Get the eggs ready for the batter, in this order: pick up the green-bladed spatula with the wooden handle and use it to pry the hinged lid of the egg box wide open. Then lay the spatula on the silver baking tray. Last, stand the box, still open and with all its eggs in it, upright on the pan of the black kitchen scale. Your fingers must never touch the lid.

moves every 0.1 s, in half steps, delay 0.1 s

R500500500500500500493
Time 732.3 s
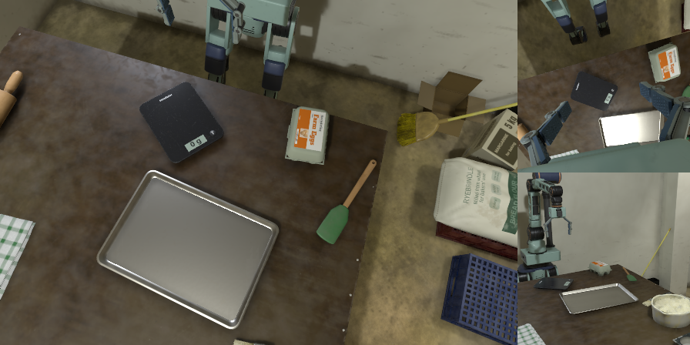C570 R474632378500600499595500468138e491555465

R515506490
R537514475497502501485
R562522460496504502500
R579528451494506503485
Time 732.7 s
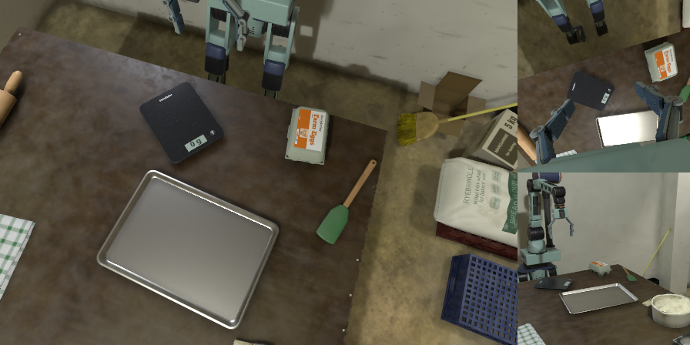C570 R481634373499600498594500466122e492555462

R585532445491506504500
R585534445489506503485
R585534445489508503500
R585534445489508503486
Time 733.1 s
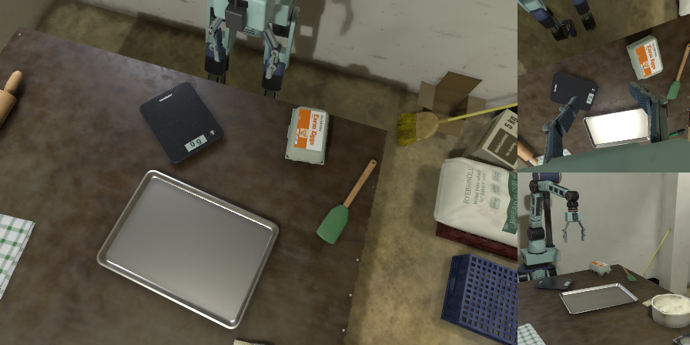C570 R500642362496600492592501461102e493557454

R587534444488508505500
R585536445488508505485
R586538443489508503500
R583540444489508503485
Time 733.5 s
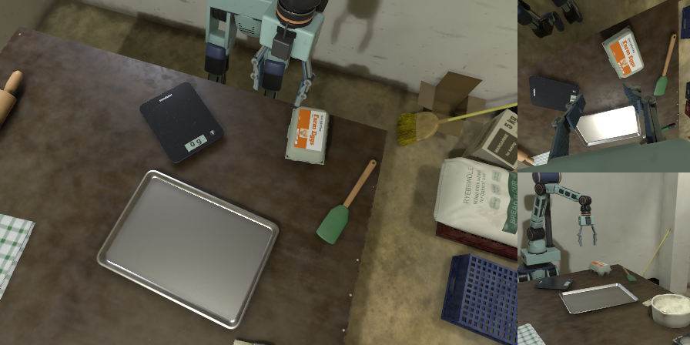C570 R519650349492599485590501455081e498561442

R582540446488506505500
R581540447488506505485
R581542447489508503500
R582546446489508503485
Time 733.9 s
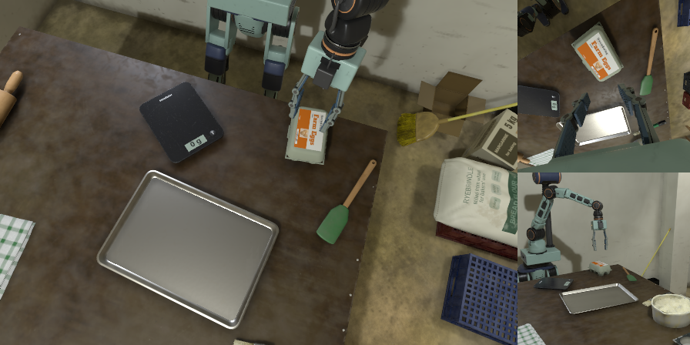C570 R537659338487597478587501450061e508569429

R581548447490508506500
R579550446490508506487
R578554448488508505500
R576558449488508505500
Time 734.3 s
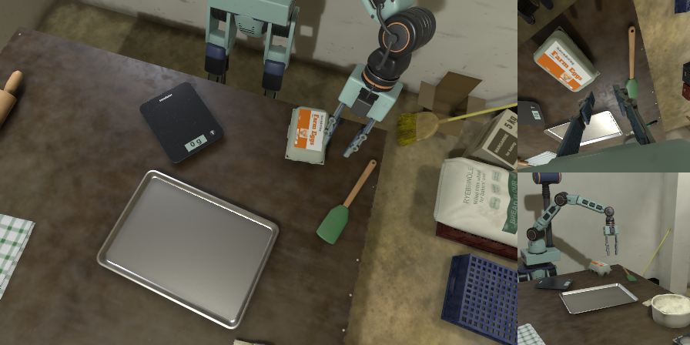C570 R554670326481594473583500445042e522582418

R571562453490506506500
R563570455490506506500
R548570465493504505500
R528562479495502501500
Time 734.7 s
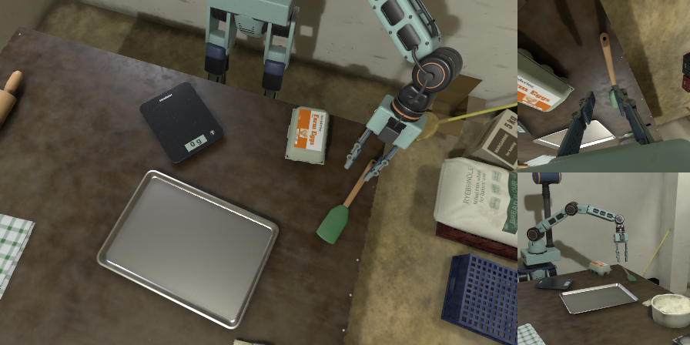C570 R569684318476592468581501441042e535600410

R510538490
R502516497498500499500
hold
hold
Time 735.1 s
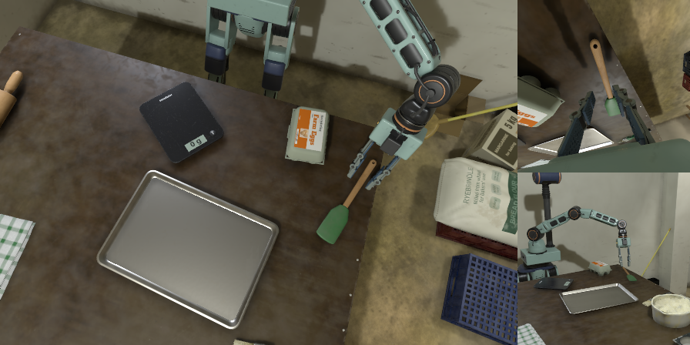C570 R570689316476591467580500441042e537604409

hold
hold
R493508484
R484516468
R478526458
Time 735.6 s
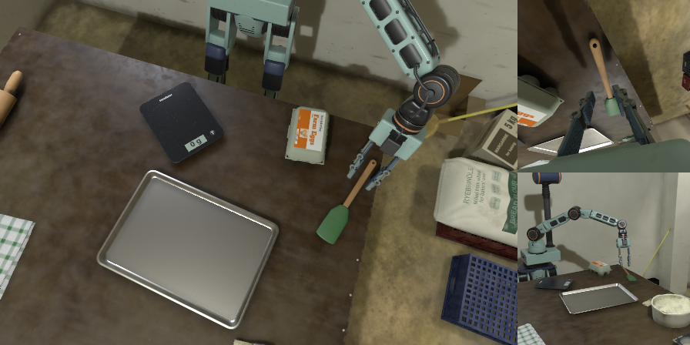C570 R570690315476591467581500441042e537605408

R480530459500502500500
R484532468
R491532479500500500492
R497524489
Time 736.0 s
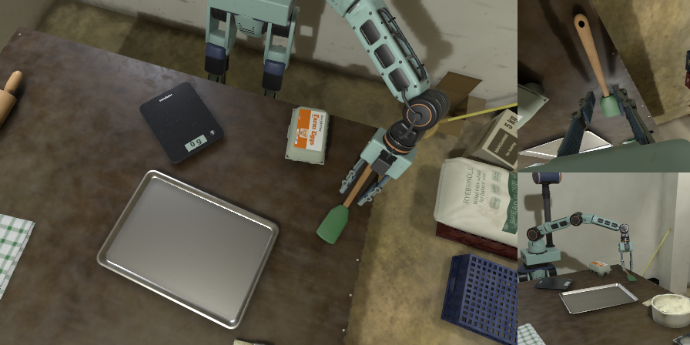C570 R565697306475592468580500440042e536617402

R499520495
hold
R500504500
hold
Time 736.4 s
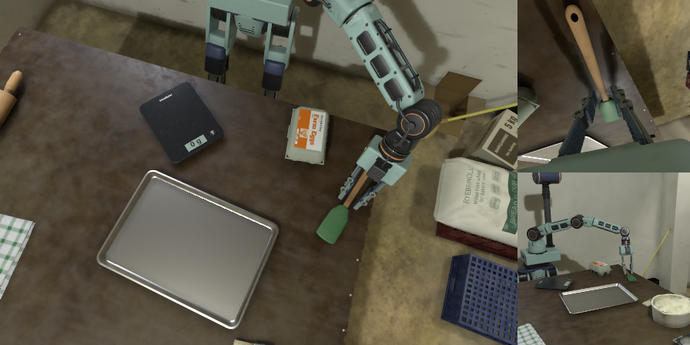C570 R565700305476591468580500440034e537618401

R500502500500500500466
hold
hold
hold
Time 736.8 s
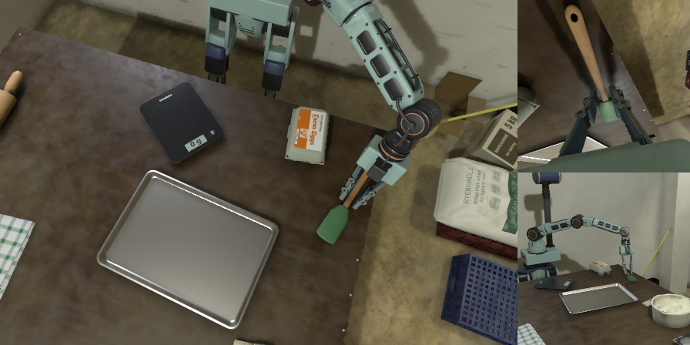C570 R565700305476591468580500440017e537618401

hold
hold
hold
hold
R496472502500490500500
